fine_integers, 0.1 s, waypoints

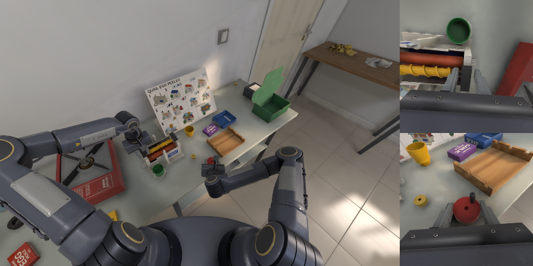R 468 -65 817, 83 -3 -56, -3 -100 0, 55. L 455 277 914, -1 0 -100, -59 81 0, 32. Base. Camera 50 1 1556, 64 0 -77, 0 -100 0
46784,-6502,81694,27591,-429,14642,5468,45508,27712,91380,9779,-29801,-20,3218,0,0,0

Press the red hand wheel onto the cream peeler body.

46781,-6485,82286,27590,-439,14666,4473,45514,27689,91820,9834,-29827,21,3219,3,27,4
